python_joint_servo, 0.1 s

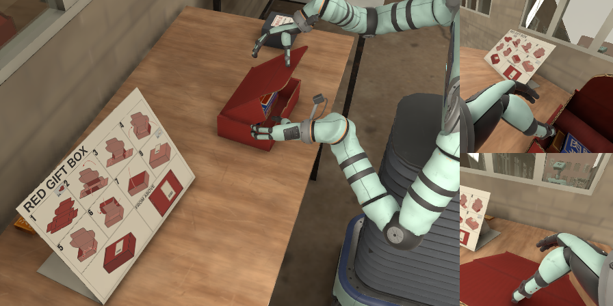R joints 59 28 -30 109 65 -101 111, 556 -11 220, 9 57 -82, 99 -16 0, 81, tips 12 -10 103, 18 89 104, 3 90 105. L joints 16 26 -27 124 -2 -73 145, 526 149 122, 74 -57 -37, -61 -80 1, 57, tips 13 -5 105, 18 -74 105, 4 -74 106. Torso joints 219. Base. Camera 304 1119 1033, 22 -66 -72, -95 -32 0
right.servo_j([1.028, 0.488, -0.531, 1.897, 1.128, -1.766, 1.941])
right.gripper.move(0.081)
right.move_thumb(0.012, -0.010, 0.103)
right.move_index(0.018, 0.089, 0.104)
right.move_middle(0.003, 0.090, 0.105)
left.servo_j([0.286, 0.447, -0.468, 2.161, -0.036, -1.275, 2.527])
left.gripper.move(0.057)
left.move_thumb(0.013, -0.005, 0.105)
left.move_index(0.018, -0.074, 0.105)
left.move_middle(0.004, -0.074, 0.106)
torso.move(0.219)
base.move(0.000, 0.000, 0.000)

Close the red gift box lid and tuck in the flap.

right.servo_j([1.026, 0.487, -0.532, 1.899, 1.123, -1.765, 1.941])
right.move_thumb(0.012, -0.011, 0.103)
left.servo_j([0.288, 0.628, -0.459, 2.126, 0.064, -1.009, 2.481])
